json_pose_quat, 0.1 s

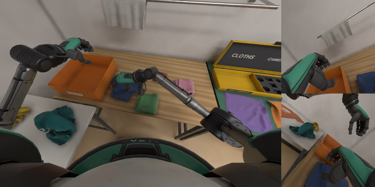R 416 121 122, 6 36 -93, 17 92 36, 45, tips 15 17 124, 21 77 125, 4 77 125, -13 78 122, -28 79 109. L 498 249 286, 47 -17 -87, -88 1 -48, 46, tips 15 -16 124, 21 -77 125, 4 -78 125, -13 -78 122, -27 -80 109. Base. Head 0 54. Camera 93 0 571, 54 0 -84, 0 -100 0
{"right": {"position": [0.416, 0.121, 0.122], "rotation": [0.013, 0.089, 0.979, 0.183], "gripper": 0.045, "thumb": [0.015, 0.017, 0.124], "index": [0.021, 0.077, 0.125], "middle": [0.004, 0.077, 0.125], "ring": [-0.013, 0.078, 0.122], "little": [-0.028, 0.079, 0.109]}, "left": {"position": [0.498, 0.249, 0.286], "rotation": [0.114, -0.663, 0.703, -0.232], "gripper": 0.046, "thumb": [0.015, -0.016, 0.124], "index": [0.021, -0.077, 0.125], "middle": [0.004, -0.078, 0.125], "ring": [-0.013, -0.078, 0.122], "little": [-0.027, -0.080, 0.109]}, "base": [0.000, 0.000, 0.000], "head": [-0.001, 0.948]}

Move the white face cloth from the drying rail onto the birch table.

{"right": {"position": [0.423, 0.110, 0.133], "rotation": [0.016, 0.133, 0.973, 0.190], "gripper": 0.047, "thumb": [0.015, 0.016, 0.124], "index": [0.021, 0.078, 0.125], "ring": [-0.013, 0.079, 0.122], "little": [-0.028, 0.080, 0.109]}, "left": {"position": [0.506, 0.250, 0.293], "rotation": [0.119, -0.658, 0.705, -0.238], "little": [-0.028, -0.080, 0.109]}, "base": [0.000, 0.000, 0.001]}
